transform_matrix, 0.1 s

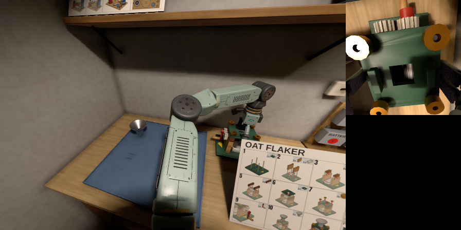R 708 -364 118, 0 0 -100, 92 -39 0, 120. Base. Camera 245 1 549, 83 1 -56, 1 -100 0
matrix: 0.392 0.920 0.001 0.708 0.920 -0.392 0.001 -0.364 0.001 0.000 -1.000 0.118; gripper: 0.120
base: 0.000 0.000 0.000

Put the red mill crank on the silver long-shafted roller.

matrix: 0.619 0.785 0.001 0.705 0.785 -0.619 0.001 -0.370 0.002 0.000 -1.000 0.120; gripper: 0.100
